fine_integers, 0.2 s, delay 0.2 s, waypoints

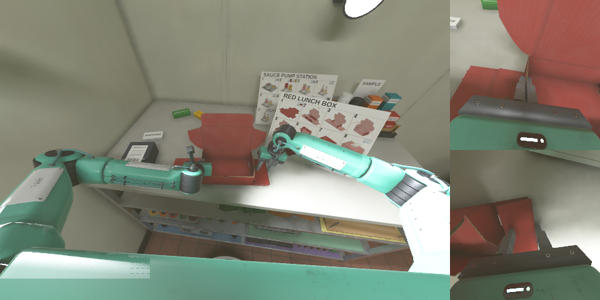R 556 -155 18, 0 19 -98, 3 -98 -19, 43. L 562 134 45, 83 2 -56, 2 -100 0, 2. Base. Head 3 47. Camera 131 3 598, 68 4 -74, 5 -100 0
55626,-15531,1796,-29523,-462,29,4348,56190,13429,4549,-27592,-274,-14752,200,0,0,0,542,8262

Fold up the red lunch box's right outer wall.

55648,-14774,2595,-27970,-505,40,4243,56286,13327,3560,-27482,-264,-14927,0,16,-27,2,538,8262
